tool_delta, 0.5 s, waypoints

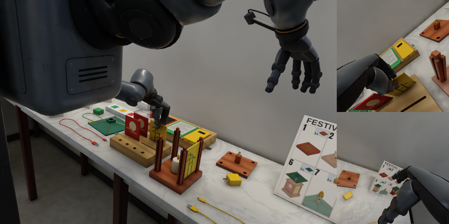R 315 132 591, 0 100 0, 89 0 46, 96, tips 17 -13 122, 29 106 123, 6 107 125, -18 107 121. L 4 410 891, -1 100 0, -64 -1 -77, 0, tips 17 -39 123, 24 -55 125, 6 -54 125, -13 -40 62. Base. Camera 537, 4 36 93, 99 -10 0

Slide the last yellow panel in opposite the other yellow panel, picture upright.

L504504448501500512500t502485494i499507497m500508496r500500496 B500500500
